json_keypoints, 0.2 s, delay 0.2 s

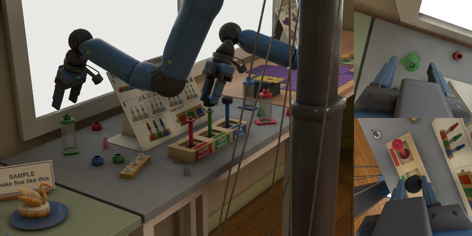R 262 -14 1019, 9 42 -90, 97 -23 -1, 36. L 621 289 1033, 41 5 -91, 12 -99 0, 69. Base. Camera -728 1406 1554, 59 -74 -33, -79 -61 -3
{"right": {"points": [250.8, -64.5, 1127.4, 234.8, -7.4, 1019.4, 289.4, -20.2, 1019.1]}, "left": {"points": [571.9, 283.1, 1143.0, 625.8, 244.5, 1033.4, 615.4, 333.1, 1033.4]}, "base": [0.0, 0.0, 0.000]}

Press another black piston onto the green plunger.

{"right": {"points": [249.8, -63.4, 1117.7, 251.2, -10.4, 1009.6, 271.0, -15.0, 1009.5]}, "left": {"points": [571.8, 283.2, 1143.0, 625.7, 244.6, 1033.5, 615.3, 333.1, 1033.4]}, "base": [0.0, 0.1, 0.000]}
